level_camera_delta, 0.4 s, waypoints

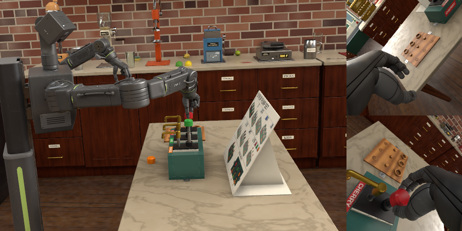R 41 479 1861, 0 100 0, 20 0 98, 27, tips 12 18 104, 20 58 105, 5 58 105, -8 34 48, -18 34 44. L -274 397 2266, 1 100 0, -96 0 26, 33, tips 12 -17 105, 20 -62 105, 5 -62 105, -8 -34 55, -18 -33 50. Base. Camera 1448, -1 25 97, 100 5 0

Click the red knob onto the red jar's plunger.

R500500501500500500485t501512498i499493499m500494498r500501499l500501499 L500500500500500500499t500500500r500500499l501500499 B500500500
